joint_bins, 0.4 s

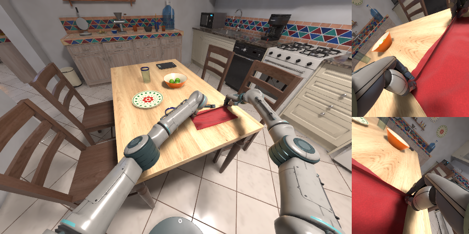R joints 82 40 102 35 -63 -50 -17, 777 -383 27, 22 6 -97, 94 24 23, 0, tips 18 47 121, 21 61 122, 4 50 124, -13 49 120, -27 51 106. L joints 79 -17 115 32 10 82 -156, 695 -141 19, 0 0 -100, -100 2 0, 0, tips 16 -41 122, 21 -53 120, 4 -49 124, -13 -48 120, -28 -51 106. Torso joints 649. Camera 132 -3 540, 73 -3 -69, -4 -100 0

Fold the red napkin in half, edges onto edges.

130 119 130 114 131 125 122 57 126 107 131 128 136 129 128 144 128 128 140 128 127 138 128 132 122 131 114 131 121 125 54 127 145 131 129 114 131 128 112 129 129 115 128 128 118 128 128
